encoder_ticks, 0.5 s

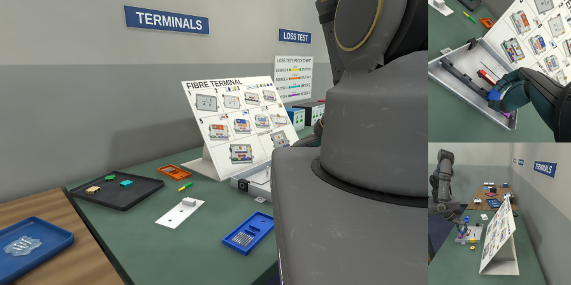R joints 76 42 -26 130 -72 -47 27, 86 -335 38, 1 2 -100, 74 -68 -1, 21, tips 12 21 105, 21 53 105, 5 55 105. Torso joints 578. Base. Camera 195 273 292, 18 -95 -27, -98 -17 -5
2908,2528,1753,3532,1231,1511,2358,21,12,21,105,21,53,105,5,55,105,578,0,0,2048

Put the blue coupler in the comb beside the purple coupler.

2913,2563,1764,3518,1260,1505,2335,6,15,38,100,19,42,101,5,50,103,578,0,0,2048
